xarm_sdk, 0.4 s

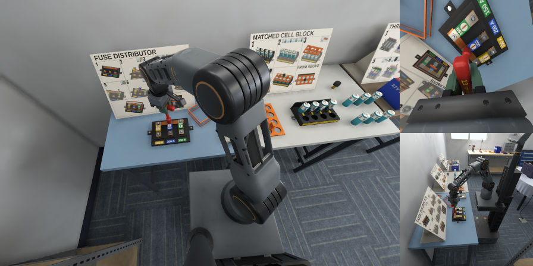R 436 284 137, -1 0 -100, -91 41 1, 20. Base. Head -4 60. Camera 6 162 649, 50 -3 -87, -7 -100 0
arm.set_servo_cartesian([436.2, 284.3, 136.5, 179.5, -0.2, -114.4])
arm.set_gripper_position(179)
base.move(0.0, 0.0, 0.0)
head.move(-3.9, 60.0)

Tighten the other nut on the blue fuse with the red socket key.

arm.set_servo_cartesian([436.2, 284.6, 146.4, 179.7, -0.4, -117.9])
arm.set_gripper_position(2)
base.move(0.1, 0.0, 0.0)
head.move(-3.8, 60.0)
